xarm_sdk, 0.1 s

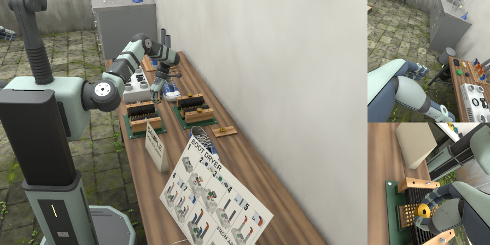R 411 -378 130, 0 0 -100, -85 52 0, 22, tips 13 21 104, 20 56 105, 4 56 105, -9 36 47. L 479 312 449, 36 -84 -42, -77 -52 38, 81, tips 13 10 103, 18 -89 104, 3 -89 105, -11 -90 102. Base. Camera -941 -535 967, 81 1 -59, 2 -100 1
right.set_servo_cartesian([411.3, -378.5, 130.4, -179.9, -0.3, -121.3])
right.set_gripper_position(235)
right.move_thumb(13.2, 20.9, 104.2)
right.move_index(19.7, 55.7, 104.8)
right.move_middle(4.5, 55.8, 105.3)
right.move_ring(-8.5, 36.0, 46.7)
left.set_servo_cartesian([479.0, 312.1, 449.1, 137.9, -55.8, -19.4])
left.set_gripper_position(850)
left.move_thumb(12.6, 10.3, 103.3)
left.move_index(17.8, -89.0, 104.3)
left.move_middle(3.4, -89.5, 105.3)
left.move_ring(-10.6, -90.1, 102.1)
base.move(0.0, 0.0, 0.0)

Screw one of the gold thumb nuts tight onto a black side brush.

right.set_servo_cartesian([429.0, -338.8, 131.0, -180.0, -0.3, -103.8])
right.set_gripper_position(78)
right.move_thumb(13.2, 36.9, 100.2)
right.move_index(19.5, 49.0, 102.9)
right.move_middle(4.5, 47.2, 102.3)
right.move_ring(-8.5, 35.6, 46.6)
left.set_servo_cartesian([478.9, 312.2, 449.2, 137.8, -55.8, -19.4])
